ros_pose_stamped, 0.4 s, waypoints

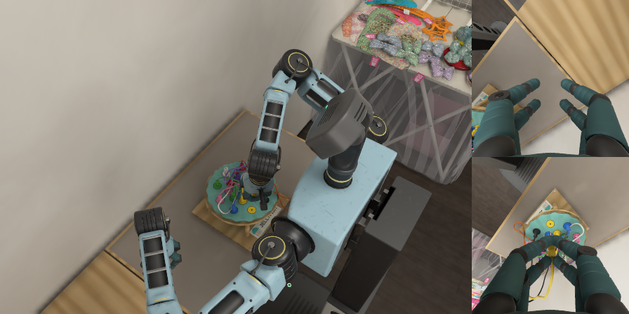R 266 22 281, 17 -18 -97, 71 71 0, 0, tips 19 -2 131, 19 8 132, -19 11 132, -19 -5 132. L 363 337 230, 0 0 -100, 68 73 0, 30, tips 18 23 131, 19 -23 131, -19 -23 131, -19 23 131. Base. Camera -99 628 1360, 36 -50 -79, -81 -59 0
right_pose: {position: {x: 0.2665, y: 0.0218, z: 0.2814}, orientation: {x: 0.380, y: 0.916, z: -0.049, w: 0.114}}
right_gripper: {position: 0.0000}
right_thumb: {thumb_x: 0.0186, thumb_y: -0.0018, thumb_z: 0.1313}
right_index: {index_x: 0.0186, index_y: 0.0077, index_z: 0.1323}
right_middle: {middle_x: -0.0186, middle_y: 0.0106, middle_z: 0.1315}
right_ring: {ring_x: -0.0186, ring_y: -0.0054, ring_z: 0.1318}
left_pose: {position: {x: 0.3627, y: 0.3370, z: 0.2302}, orientation: {x: -0.366, y: -0.931, z: 0.000, w: 0.001}}
left_gripper: {position: 0.0296}
left_thumb: {thumb_x: 0.0183, thumb_y: 0.0228, thumb_z: 0.1310}
left_index: {index_x: 0.0186, index_y: -0.0229, index_z: 0.1309}
left_middle: {middle_x: -0.0186, middle_y: -0.0233, middle_z: 0.1308}
left_ring: {ring_x: -0.0186, ring_y: 0.0232, ring_z: 0.1314}
base: {forward: 0.0000, left: 0.0000, turn_left: 0.000}

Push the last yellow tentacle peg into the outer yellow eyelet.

right_pose: {position: {x: 0.2774, y: 0.0113, z: 0.1982}, orientation: {x: 0.373, y: 0.894, z: -0.096, w: 0.228}}
right_thumb: {thumb_x: 0.0186, thumb_y: 0.0200, thumb_z: 0.1176}
right_index: {index_x: 0.0186, index_y: -0.0258, index_z: 0.1098}
right_middle: {middle_x: -0.0186, middle_y: -0.0216, middle_z: 0.1112}
right_ring: {ring_x: -0.0186, ring_y: 0.0260, ring_z: 0.1094}
left_pose: {position: {x: 0.3626, y: 0.3380, z: 0.2299}, orientation: {x: -0.366, y: -0.931, z: 0.000, w: 0.000}}
left_thumb: {thumb_x: 0.0183, thumb_y: 0.0229, thumb_z: 0.1310}
left_index: {index_x: 0.0186, index_y: -0.0231, index_z: 0.1309}
left_middle: {middle_x: -0.0186, middle_y: -0.0234, middle_z: 0.1307}
left_ring: {ring_x: -0.0186, ring_y: 0.0233, ring_z: 0.1313}
base: {forward: 0.0000, left: -0.0001, turn_left: 0.000}
